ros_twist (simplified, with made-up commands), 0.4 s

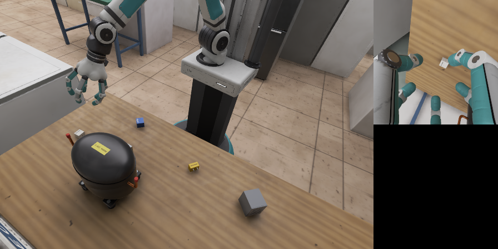R 627 -218 145, 41 -15 -90, 44 90 5, 74, tips 0 -46 146, 43 -14 147, 26 36 147, -26 36 147, -42 -14 147. Base. Camera 925 414 635, -61 -35 -71, -58 81 9

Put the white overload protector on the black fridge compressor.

twist: {linear: {x: 0.136, y: -0.028, z: -0.123}, angular: {x: -0.09, y: 0.57, z: 0.91}}
gripper: {position: 0.070}
thumb: {thumb_x: 0.000, thumb_y: 0.002, thumb_z: 0.002}
index: {index_x: 0.005, index_y: -0.004, index_z: 0.004}
middle: {middle_x: 0.002, middle_y: 0.005, middle_z: 0.004}
ring: {ring_x: -0.002, ring_y: 0.005, ring_z: 0.004}
little: {little_x: -0.007, little_y: -0.003, little_z: 0.004}
cmd_vel: {linear: {x: 0.000, y: 0.000}, angular: {z: 0.000}}
